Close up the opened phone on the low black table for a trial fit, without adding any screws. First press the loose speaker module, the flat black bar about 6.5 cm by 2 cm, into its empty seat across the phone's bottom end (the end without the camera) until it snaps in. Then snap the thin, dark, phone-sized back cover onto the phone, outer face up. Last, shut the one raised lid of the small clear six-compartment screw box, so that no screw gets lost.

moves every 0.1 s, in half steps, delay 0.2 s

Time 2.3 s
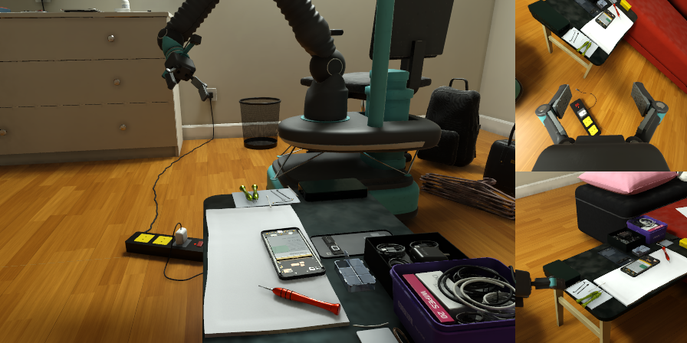C519 R455533508533558426431462439096e506435571

hold
R515514483506488508500
R537536458514472524500
R550550439518460534500
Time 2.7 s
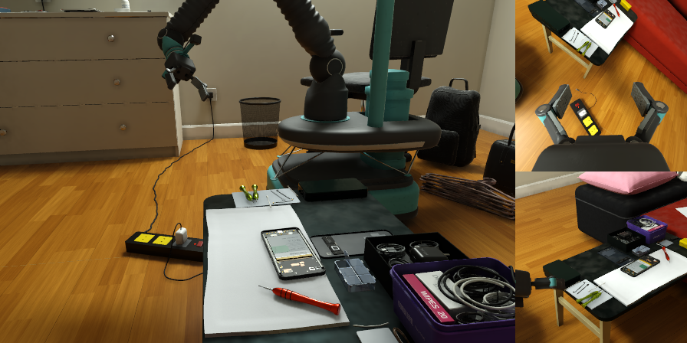C519 R455533508533559426431462438096e506435571

R552548438518456536500
R550544439514454539500
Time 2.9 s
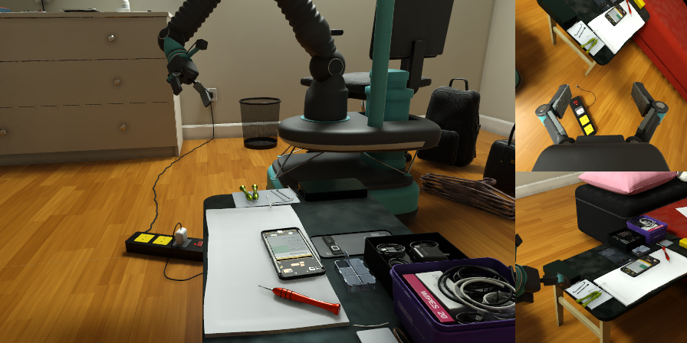C519 R460538502536566434444459428096e506435568

R549538440512454538500
R546534440510454536500
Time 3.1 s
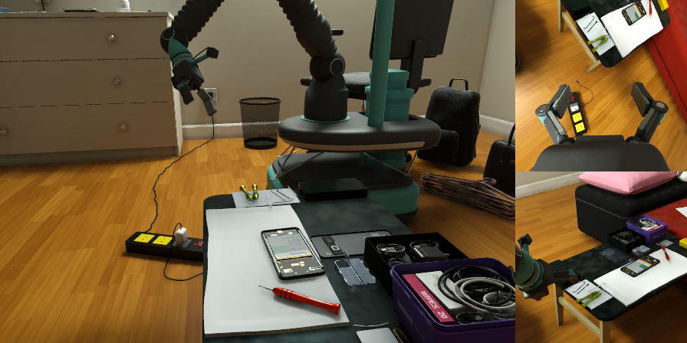C519 R466543495536575445462457418096e508436562

R546530440508452536500
R546524437505452535500
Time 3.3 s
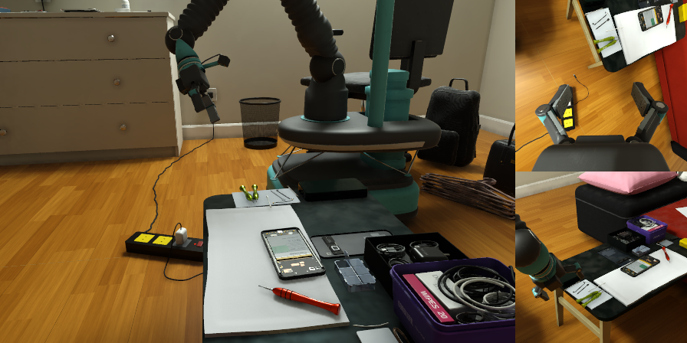C519 R471547489534582454483457411096e511436557

R548522436504450534500
R550518434503450532500
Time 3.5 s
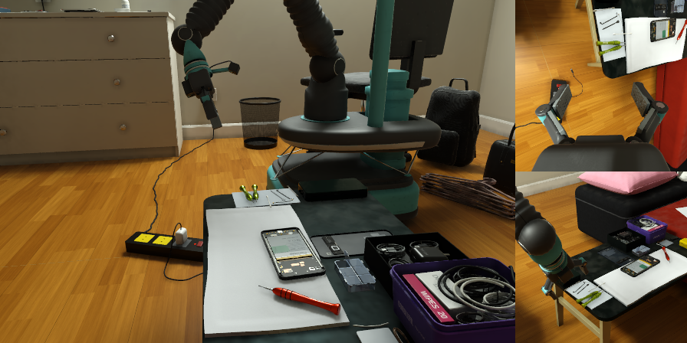C519 R476550482531587462505459409096e514436551

R550516432500450532500
R551512429499450530500
